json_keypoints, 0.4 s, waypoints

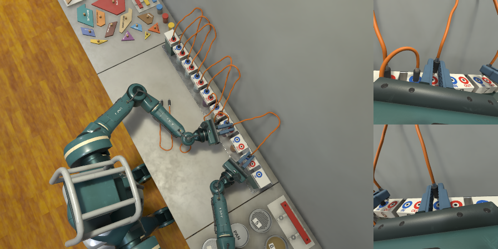R 637 -94 178, 97 26 -3, 26 -97 0, 13. L 631 59 178, 97 -22 -1, -22 -97 1, 13. Base. Camera 235 -139 1429, 17 23 -96, 88 -48 4
{"right": {"points": [520.8, -125.7, 181.5, 632.4, -78.7, 178.4, 640.9, -110.2, 178.5]}, "left": {"points": [514.2, 86.0, 179.1, 627.6, 43.4, 178.6, 634.8, 75.2, 178.2]}, "base": [0.0, 0.0, 0.000]}

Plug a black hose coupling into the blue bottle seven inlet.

{"right": {"points": [524.3, -124.6, 176.6, 637.4, -83.3, 174.5, 642.7, -102.6, 174.5]}, "left": {"points": [515.8, 79.5, 176.0, 631.7, 46.9, 174.2, 635.5, 66.5, 173.8]}}
